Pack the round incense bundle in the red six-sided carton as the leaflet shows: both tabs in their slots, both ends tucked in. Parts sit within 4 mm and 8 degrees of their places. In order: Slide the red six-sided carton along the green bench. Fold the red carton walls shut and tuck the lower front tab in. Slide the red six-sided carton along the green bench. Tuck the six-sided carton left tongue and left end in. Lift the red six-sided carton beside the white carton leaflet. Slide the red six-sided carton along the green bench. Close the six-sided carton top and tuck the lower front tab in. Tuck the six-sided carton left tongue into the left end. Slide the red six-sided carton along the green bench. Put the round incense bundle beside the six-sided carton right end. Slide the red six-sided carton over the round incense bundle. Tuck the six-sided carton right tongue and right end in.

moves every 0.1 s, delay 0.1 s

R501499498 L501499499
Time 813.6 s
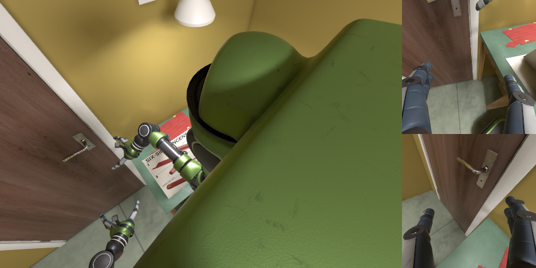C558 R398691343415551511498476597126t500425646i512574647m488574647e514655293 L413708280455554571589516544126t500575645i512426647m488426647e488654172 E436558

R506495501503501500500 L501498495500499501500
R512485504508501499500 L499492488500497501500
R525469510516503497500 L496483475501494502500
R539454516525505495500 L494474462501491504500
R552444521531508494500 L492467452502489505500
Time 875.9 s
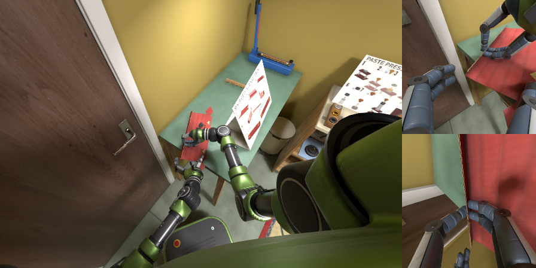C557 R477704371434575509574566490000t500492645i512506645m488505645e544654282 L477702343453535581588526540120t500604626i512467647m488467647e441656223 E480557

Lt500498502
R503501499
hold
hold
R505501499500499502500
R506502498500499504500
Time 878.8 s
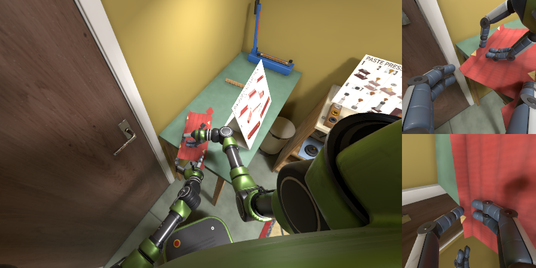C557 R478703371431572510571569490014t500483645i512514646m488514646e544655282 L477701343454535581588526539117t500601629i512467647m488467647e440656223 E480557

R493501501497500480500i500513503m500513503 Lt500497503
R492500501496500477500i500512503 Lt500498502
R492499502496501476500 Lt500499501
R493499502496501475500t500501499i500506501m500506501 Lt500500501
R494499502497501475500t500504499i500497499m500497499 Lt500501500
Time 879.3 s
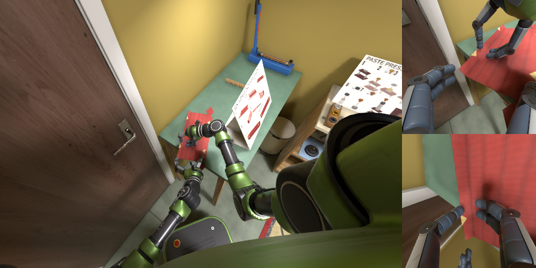C557 R476702371453588506587547488020t500483646i512520647m488521647e542654283 L477701343453535581588526540119t500604627i512467647m488467647e440656223 E480557

R495498501497500475500t500507497i500491497m500491497
R496497502496500475500t500511496i500487496m500487496 Lt500501500
R497498501496500475500t500506498i500494498m500494498
R499498501496501475500t500503499i500500501m500500501 Lt500499501
R500499501496501475500t500496501i500504502m500504502 Lt500497503
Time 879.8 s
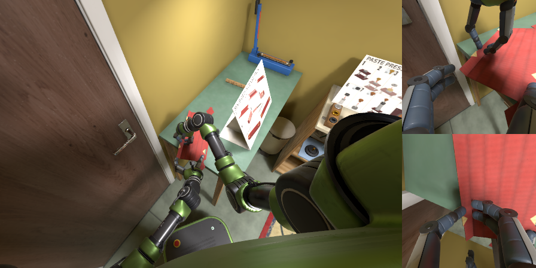C557 R475702371486599502598514486008t500486644i512512644m488512644e537652290 L477702343453535581588526540121t500606625i512467647m488467647e441656223 E480557

R501500500496500475500t500496502 Lt500496505
R502500500496500475500t500497502m500502501 Lt500494506
R503500500496500474500 Lt500493507
R505501500496500474500 Lt500493507
R512498499497500477500t500505499
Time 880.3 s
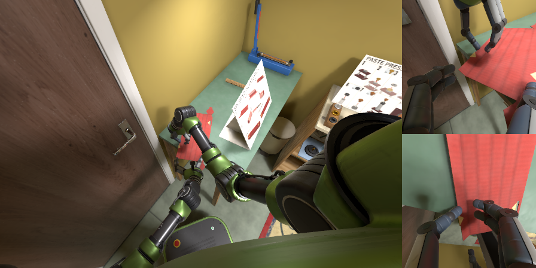C557 R474700371520598497597480486021t500478647i512515646m488516646e527648298 L477702343453535581588526540120t500604626i512467647m488467647e440656223 E480557

R522492497497500484500t500507498
R527488496498500492500t500510498
R526489495499500499500t500513497 Lt500492507
R518492497500500503500t500513497
R510494498t500511497
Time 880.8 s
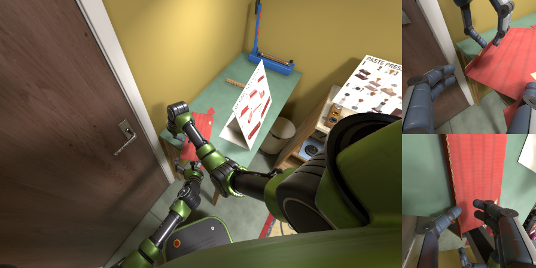C557 R481696371538593495591462486020t500478647i512515646m488516646e525646300 L478702343453536581588526539120t500604626i512467647m488467647e441656223 E480557

Rt500509498
Lt500491508
hold
hold
Rt500503499
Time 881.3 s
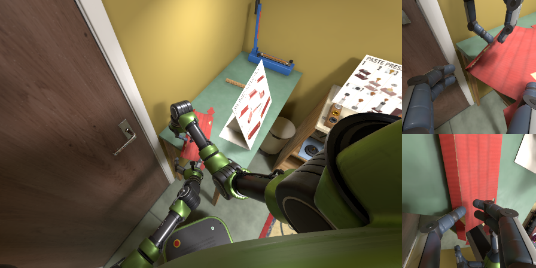C557 R482694370535594495593465486013t500486645i512515646m488516646e526647299 L477702343453536581588526539120t500604626i512467647m488467647e440656223 E480557

Lt500491508
Rt500501500
R502502500t500495500i500506500m500505500 Lt500492507
R498501501499501497500t500494500 Lt500493506
R492502502499501494500t500494500
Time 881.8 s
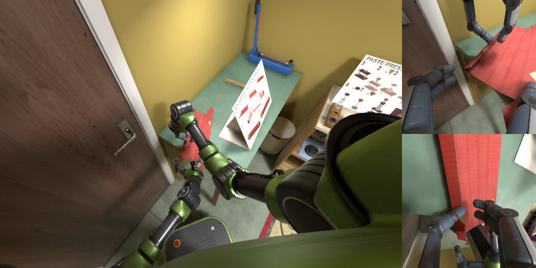C557 R482694370535593495592465486015t500485645i512517646m488517646e526647299 L477702343454535581588526539119t500603627i512467647m488467647e440656223 E480557

R486505504498501488500t500496500 Lt500494506
R483508504497501485500
R485510504497501485500t500499500
R490508502498501489500
R495506501t500500501 Lt500494505
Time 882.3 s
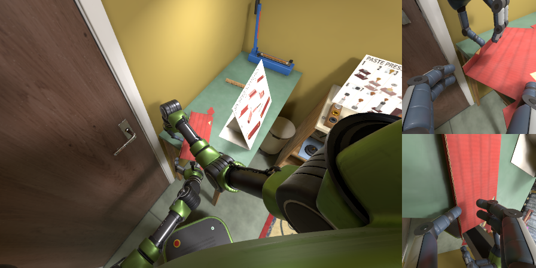C557 R477696371549587492586451486027t500477645i512521646m488521646e518642305 L477702343453536581588526539119t500604626i512467647m488467647e440656223 E480557

R498503500500500497500
hold
R502501500
Lt500492508
Lt500491509
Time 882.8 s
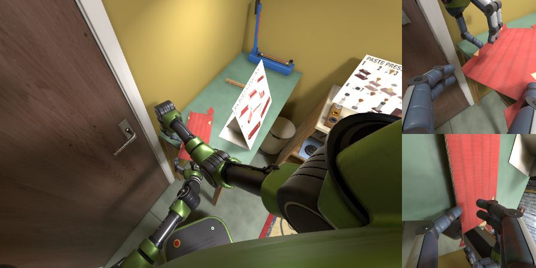C557 R476697372554584491583445486026t500478645i512521646m488521646e515640307 L477702343453536581588526539121t500605625i512467647m488467647e440656223 E480557

Lt500490509
Rt500496500i500502500m500503500 Lt500490509
R501502500500500501500t500491500i500507500m500507500 Lt500491508
R501503500t500490500 Lt500492507
R500503500500500502500t500491500 Lt500493506
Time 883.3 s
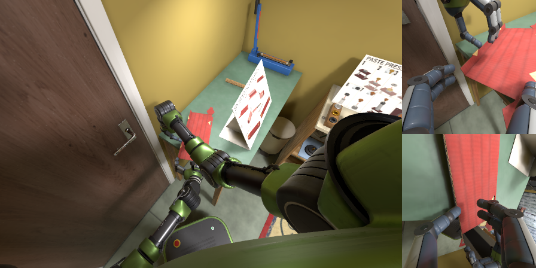C557 R476697372553584491583446486031t500476645i512524646m488524647e514640307 L477702343454535581588526539119t500603627i512467647m488467647e440656223 E480557

R500503500t500493500 Lt500494505
R500503500500500502500t500495501 Lt500495505
R499503500500500502500 Lt500495505
R501503500501500503500t500500501
R503503499501500503500t500504500
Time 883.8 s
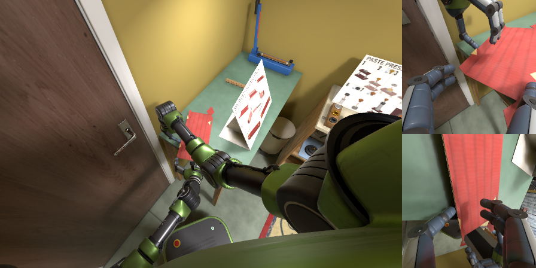C557 R475698371551585491584448486045t500466646i512528646m488528647e515640307 L477702343453536581588526539120t500604626i512467647m488467647e440656222 E480557

R508503499501500504500t500505499
R512502498501500504500
R515500498501500506500t500502500
R517496497501500507500
R515495498501500507500
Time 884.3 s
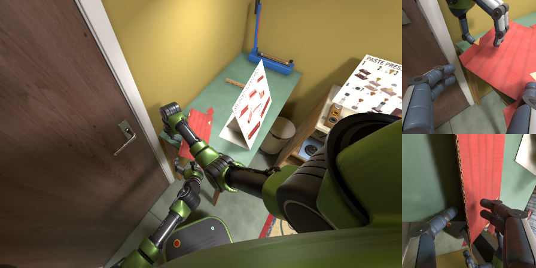C557 R478699371547588492587453485041t500470645i512528646m488528647e519643304 L477702343453536581588526539120t500604626i512467647m488467647e440656222 E480557

R511495498501500506500
R507496499
hold
hold
hold
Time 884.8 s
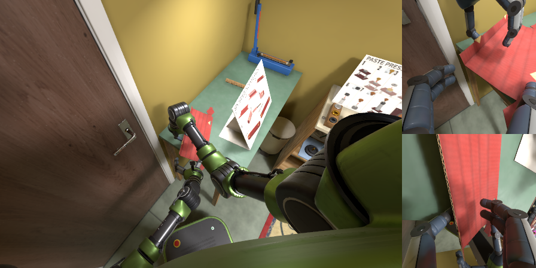C557 R482697370540592494590460484040t500470646i512528646m488528647e524646300 L477702343453535581588526539120t500604626i512467647m488467647e440656223 E480557

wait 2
R501500500 Lt500495504
hold
Lt500495504
Lt500494505
Lt500493507
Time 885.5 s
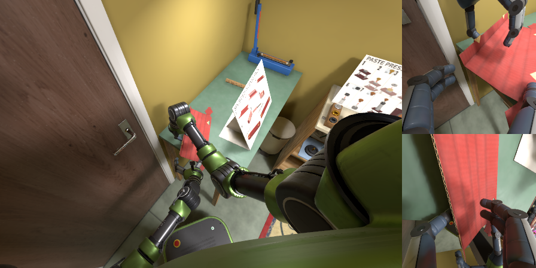C557 R482697370540591493590459484041t500470646i512528646m488528647e524646300 L477702343453536581588526539121t500605625i512467647m488467647e440656223 E480557

Lt500491509
R501500500 Lt500489510
Rt500503500i500498500m500498500 Lt500486512
R500499500499499499500t500506500i500496500m500495500 Lt500488510
R499498500i500496500 Lt500492507
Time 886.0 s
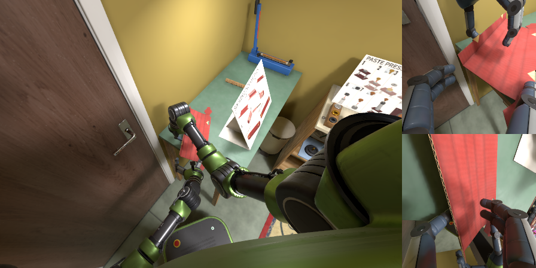C557 R482697370540591493590460484040t500471646i512528646m488528647e524646300 L477702343454536581588526539117t500602628i512467647m488467647e440656223 E480557

R497497500500499498500t500506500i500496500m500495500 Lt500496504
R497497500500499498500t500506500i500496500m500495500 Lt500499500
R497497500500499497500t500506500i500496500m500495500 Lt500503498
R497497500499498497500t500506500i500496500m500495500 Lt500504496
R498497500t500506500i500496500m500495500 Lt500501499
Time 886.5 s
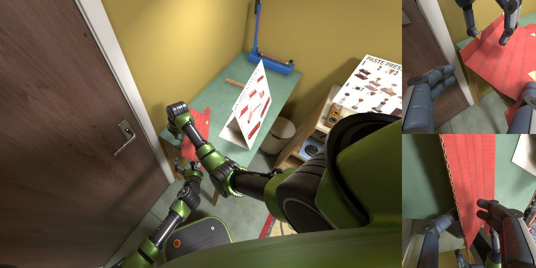C557 R482696370542590494589457486024t500480646i512522646m488520647e523646301 L477702343453536581588526539120t500604626i512467647m488467647e440656223 E480557

R499497500499499498500t500506499i500496500m500495500 Lt500498502
R499496500500499498500t500506499i500496500m500495500 Lt500496504
R499496500500499497500t500506500i500496500m500495500 Lt500494506
R498496500i500496500m500495500 Lt500492507
R498497500499499498500t500499500i500496500m500495500
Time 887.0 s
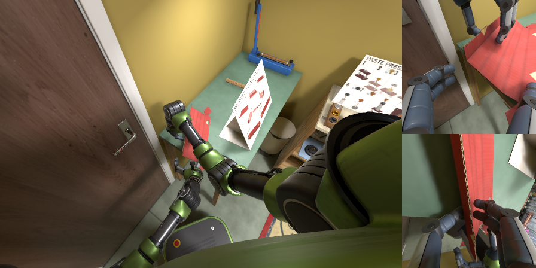C557 R481695370546589494588454488009t500488645i512516646m488513647e521645302 L477702343453535581588526540120t500604626i512467647m488467647e440656223 E480557

R498498500499499498500i500496500m500495500
Ri500496500m500495500 Lt500493506
Ri500496500m500495500 Lt500491508
Ri500496500 Lt500489510
Ri500496500m500499499 Lt500487511
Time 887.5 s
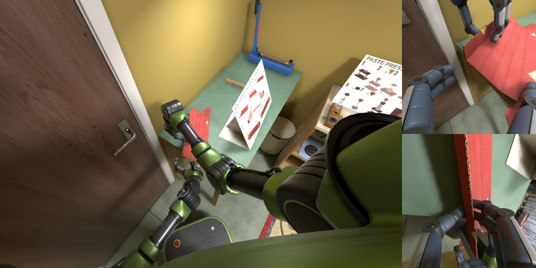C557 R480694370548587494587451489004t500487646i512511646m488507647e520644303 L477702343453536581588526539119t500603627i512467647m488467647e440656222 E480557

Ri500495500 Lt500488510
R500500500t500503499i500499500m500497499 Lt500492507
Rt500513494i500493496m500489495 Lt500496504
Rt500522488i500486492m500482491 Lt500499500
Rt500525485i500483490m500478488 Lt500503497
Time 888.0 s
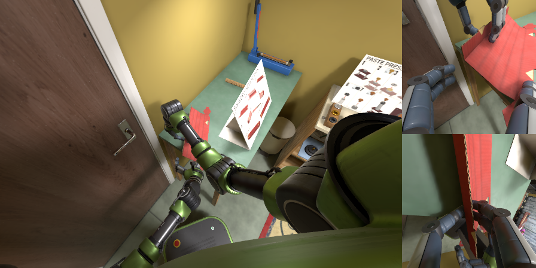C557 R480694370548587494587452489000t500488645i512505646m488505646e520644303 L478701343454536581588526539117t500601629i512467647m488467647e440656222 E480557

Rt500523487i500484491 Lt500504496
Lt500502499
R499499501t500522488i500485492 Lt500497503
Lt500494506
Lt500493507
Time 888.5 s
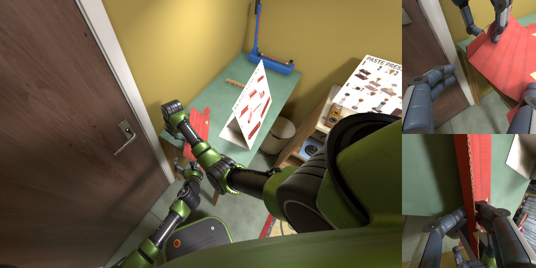C557 R481694370549587493587451489000t500490644i512504645m488504646e520644303 L477702343453535581588526540121t500605625i512467647m488467647e440656223 E480557

Lt500493507
Lt500494505
R498500501501500502500 Lt500496504
R498502500501500505500 Lt500498502
R497504500502500509500 Lt500498502
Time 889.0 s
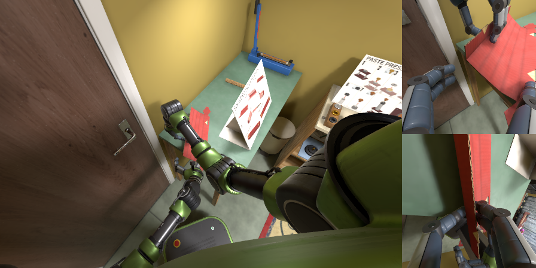C557 R480694370548587494587451489000t500490644i512504645m488504646e520644303 L477702343453535581588526540119t500603627i512467647m488467647e440656223 E480557

R497508500502500515500m500477487 Lt500499502
R497510500503500520500 Lt500499500
R498512500503500523500 Lt500501499
R500512500503500524500 Lt500501499
R502511500503500525500 Lt500498503
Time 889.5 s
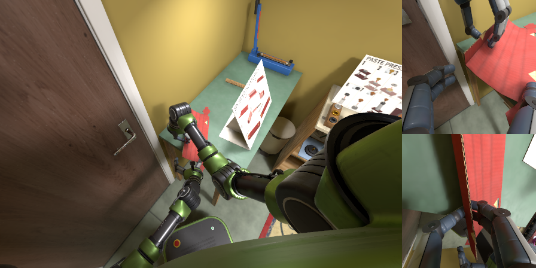C557 R479697370530595496595470489000t500489644i512504645m488505646e526648299 L477702343453535581588526540120t500604626i512467647m488467647e440656223 E480557

R504510500504501525500 Lt500494506
R505509500504501525500 Lt500493507
R506509499504501525500
R506508499503501525500i500487493 Lt500495505
R507508499503501525500 Lt500497503
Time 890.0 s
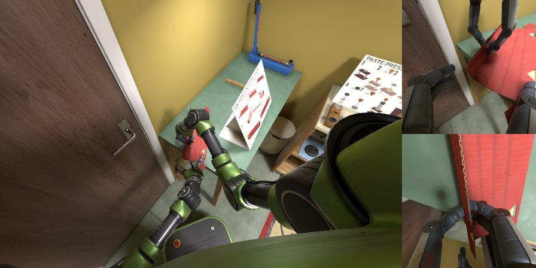C557 R479700370497600500599504488000t500489645i512503644m488504646e536652290 L477701343453535581588526540118t500603628i512467647m488467647e440656223 E480557

R508507499503500524500 Lt500499501
R508507499503500524500 Lt500501499
R509507499503501524500 Lt500503498
R509508499503501524500 Lt500503497
R509508499503501524500
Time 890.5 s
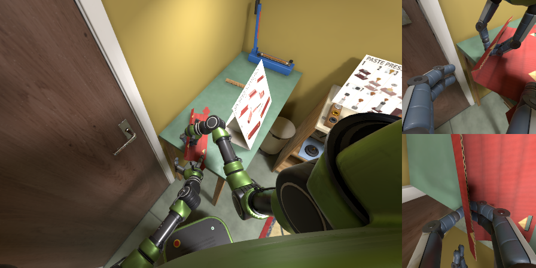C557 R481702370463593504592537489000t500489645i512503644m488504645e542654283 L477702343453535581588526540120t500604626i512467647m488467647e440656223 E480557

R509508499503501523500
R508507499502501519500 Lt500500499
R506506499501501513500 Lt500499502
R504505499501500507500t500524486i500489494m500479488 Lt500496504
Lt500491509
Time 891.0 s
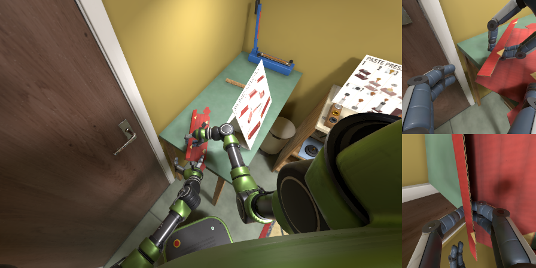C557 R483703370438578508578562491000t500489645i512503644m488503645e545655280 L477702343452535581588526540121t500606624i512467647m488467647e440656223 E480557

R502504499500500501500 Lt500487512
R502503499 Lt500487512
R502503499 Lt500489509
Lt500493506
Lt500497503
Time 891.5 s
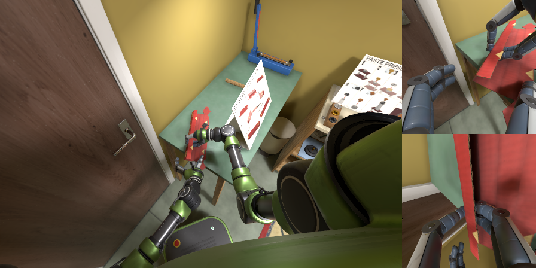C557 R483703369436576508576565491000t500489644i512503644m488503645e545655280 L477701343453535581588526539117t500601629i512467647m488467647e440656223 E480557

Rt500520489i500491495m500482490 Lt500499500
R499501499498499493500t500509496i500496498m500492496 Lt500502498
R495499499498497484500t500499500i500501500m500501500 Lt500503497
R491497499496497472500t500498500i500502500m500502500 Lt500501500
R489497500496498463500t500498500i500503500m500503500 Lt500496504
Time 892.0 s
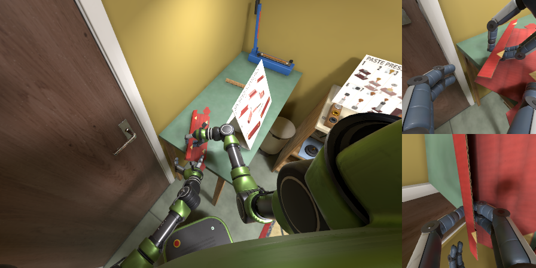C557 R483703369441580507580559491000t500487645i512503644m488503645e545655280 L477702343453535581588526540120t500605625i512467647m488467647e440656223 E480557

R489498500495499457500t500499499i500504500m500504500 Lt500494506
R489498502496500454500t500491500i500515502m500517501 Lt500493507
R489498503496501455500t500488500i500515502m500521501
R490498503497501457500i500512502m500521501 Lt500496504
R492498502497501464500t500499501i500506501 Lt500498502
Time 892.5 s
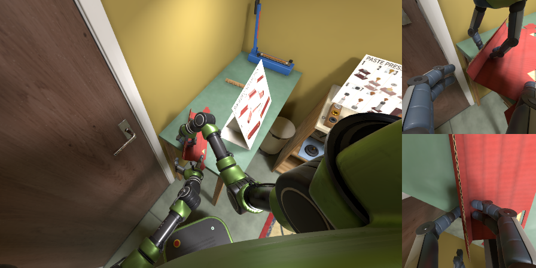C557 R479703369494600500599506491021t500477645i512515646m488516646e536652290 L477701343453535581588526540118t500603628i512467647m488467647e440656223 E480557

R496497501498500472500i500504501m500501501 Lt500501500
R501498501499500481500m500496500 Lt500502499
R505498500499500489500t500502500m500495500 Lt500503498
R509499499 Lt500502498
R512499499m500498500 Lt500502498
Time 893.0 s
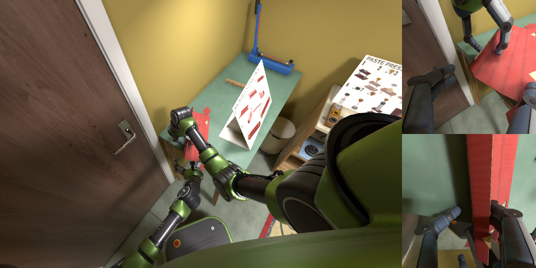C557 R479702369532595497594467491030t500476646i512522647m488524646e526648298 L477702343453535581588526540120t500605626i512467647m488467647e440656223 E480557

R514499499500500501500
R513498499501500503500 Lt500500499
R511498499501500504500 Lt500499501
R507498500500500504500 Lt500497503
R505500500500500503500 Lt500492508
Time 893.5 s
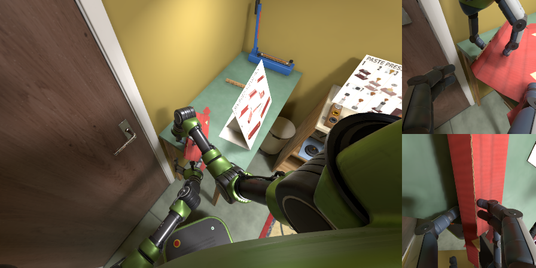C557 R484701369531595497594468491028t500477646i512522647m488522646e529649296 L477702343452535581588526540121t500606624i512467647m488467647e440656223 E480557

R503500501 Lt500488511
Lt500486512
hold
Lt500491507
Lt500496504
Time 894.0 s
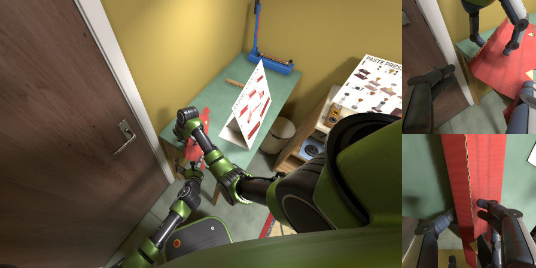C557 R484701369529596498595471491028t500477646i512522647m488522646e529650295 L477701343454535581588526539116t500601630i512467647m488467647e440656223 E480557

Lt500500501
Lt500501499
R500500500t500506500i500494500m500496501 Lt500502498
R500499500 Lt500503497
R500498500t500506500i500494500m500495500
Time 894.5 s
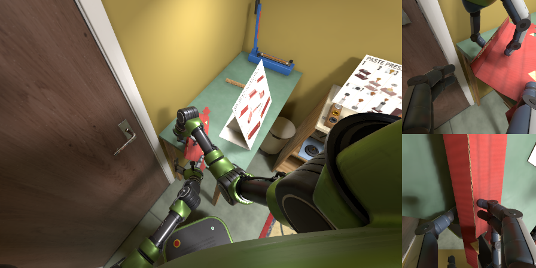C557 R485701369529596497595471491026t500478646i512521647m488521647e530649295 L477702343453535581588526540120t500604626i512467647m488467647e440656223 E480557

R500498500t500506500i500494500m500494500 Lt500501499
R500497500t500506500i500494500m500494500 Lt500499501
R500497500500499500500t500506500i500494500m500494500 Lt500497503
R500497500t500506500i500494500m500494500 Lt500496504
R500498500t500501500i500494500m500494500 Lt500495505
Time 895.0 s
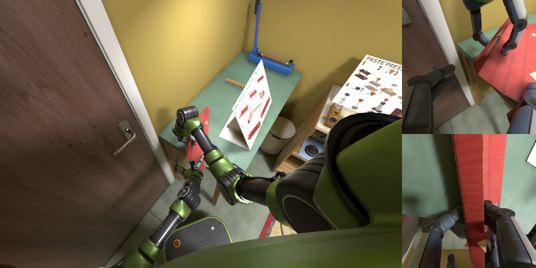C557 R484700369529596498595471491008t500487646i512512647m488513647e530649295 L477702343452535581588526540121t500605625i512467647m488467647e440656223 E480557

R500498500t500500499i500499499m500494499 Lt500494506
R500497500t500510496i500493497m500493497 Lt500495505
R499498500500500501500t500521490i500486493m500488494 Lt500497503
R499499501500500504500t500528484i500479490m500481490 Lt500499501
R500501501500500509500i500478489m500479489 Lt500501499
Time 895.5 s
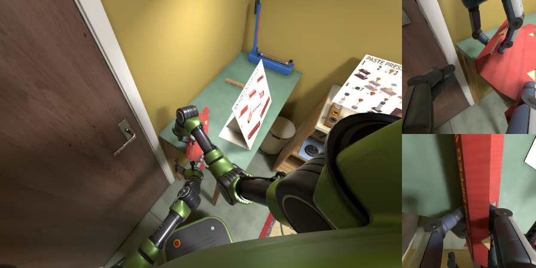C557 R484699368529596498595471492001t500492645i512509647m488509647e529649295 L477701343453535581588526540118t500603628i512467647m488467647e440656223 E480557

R501503501501500515500t500523486 Lt500502498
R501504501502500520500i500477488m500478488 Lt500503497
R501506501502500523500 Lt500503497
R501506501502500525500 Lt500502498
R502507501502500525500 Lt500501499
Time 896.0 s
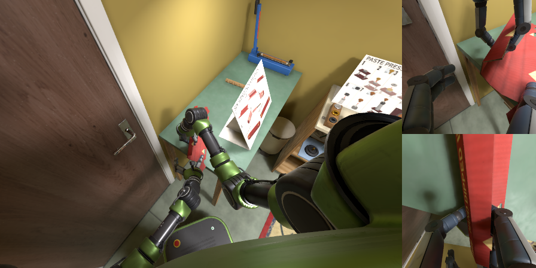C557 R484700369511599499599489492000t500493644i512509647m488509647e535652291 L477702343452535581588526540120t500604626i512467647m488467647e440656223 E480557

R502508501502500525500
R503509501502500525500 Lt500500501
R504509501502500525500 Lt500499501
R504509500502500525500 Lt500498502
R504509501502500524500
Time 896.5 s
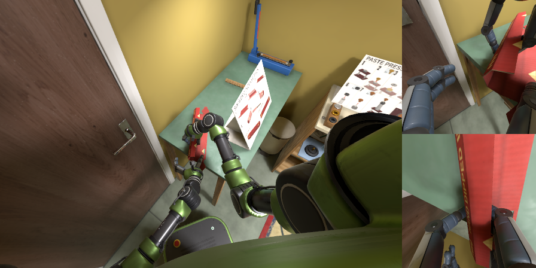C557 R485702369477597502597523492000t500493644i512509646m488509646e541654285 L477702343452535580588526541120t500604626i512467647m488467647e440656223 E480557

R504508501502501520500
R503507501501501514500 Lt500499501
Lt500500501
R500505501500500504500 Lt500501500
Lt500501499
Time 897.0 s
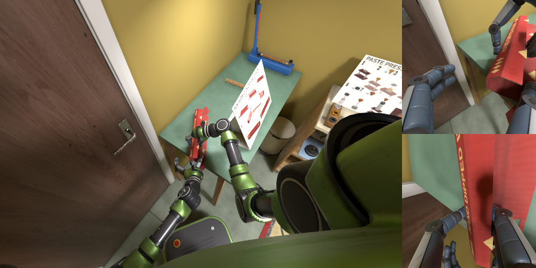C557 R486703369455589504589546493000t500493644i512508646m488508646e544655281 L477701343452535581588526540119t500604627i512467647m488467647e440656223 E480557

hold
Lt500502498
hold
Lt500501499
Rt500520489i500482491m500482491
R499502500499499494500t500508496i500492497m500492497 Lt500500501
R498498500499499487500t500499500i500501500m500501500 Lt500499502
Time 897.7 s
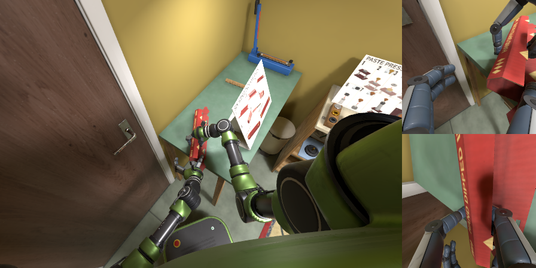C557 R486703369454589504588546493000t500493644i512508646m488508646e544655281 L477701343452535580587526541120t500604626i512467647m488467647e440656223 E480557

R497497499498499480500t500499500i500502500m500502500 Lt500498502
R497498499498499476500t500499499i500504500m500504500
R498499498498499475500t500499499i500505500m500505500
R499499499498500476500t500490500i500512501m500512501 Lt500499501
R500499499498500479500t500479500i500523501m500523501
